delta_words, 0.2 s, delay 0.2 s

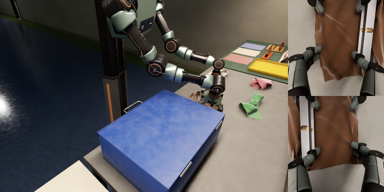R 396 618 817, 13 93 34, 94 0 -35, 79, tips 0 -48 145, 12 45 147, -12 51 146. L 441 618 927, -12 94 -32, -94 0 35, 78, tips 0 48 145, 12 -43 147, -12 -51 146. Base. Camera 1458, 0 54 84, 100 0 0

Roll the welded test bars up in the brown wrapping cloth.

R left 4 down 2 away 1 tipaway 0 close 3t500502500i500500500m500496500 L left 4 down 1 away 1 close 9t500496500i500500500m500511500 B500500500
